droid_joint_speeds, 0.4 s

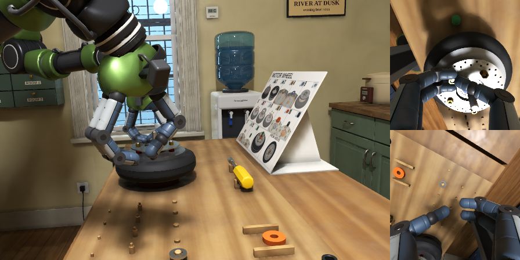R joints 33 -3 107 36 -86 119, 445 -382 169, 0 0 -100, -85 -52 0, 16, tips 0 -17 130, 12 16 131, -12 16 131. L joints -33 -8 102 -12 -55 -161, 424 21 105, 0 0 -100, 95 -30 0, 0, tips 0 7 127, 12 -6 129, -12 -4 129. Torso joints 837. Base. Camera 486 -800 284, 7 98 -18, 100 -8 -4

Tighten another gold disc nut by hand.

[0.00, 0.00, 0.00, 0.00, 0.00, 0.00, 0.87, 0.000, 0.000, 0.000, 0.000, 0.000, 0.000, 0.000, 0.000, 0.000, -0.09, 0.02, 0.01, -0.37, -0.18, 0.61, 0.98, 0.000, 0.021, 0.009, 0.000, -0.019, 0.007, 0.000, -0.019, 0.005, 0.000, 0.000, 0.000, 0.000]
